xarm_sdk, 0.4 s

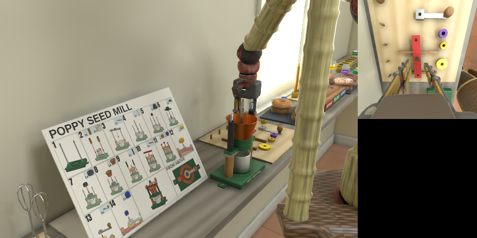R 608 211 71, 0 0 -100, -54 -84 0, 40. Base. Camera -594 388 564, 93 5 -36, 6 -100 -1
arm.set_servo_cartesian([608.0, 211.4, 70.6, -179.8, 0.1, -32.4])
arm.set_gripper_position(255)
base.move(0.0, 0.0, 0.0)

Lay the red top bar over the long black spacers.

arm.set_servo_cartesian([609.3, 212.4, 70.6, -179.8, 0.1, -32.4])
base.move(-0.1, 0.1, 0.0)
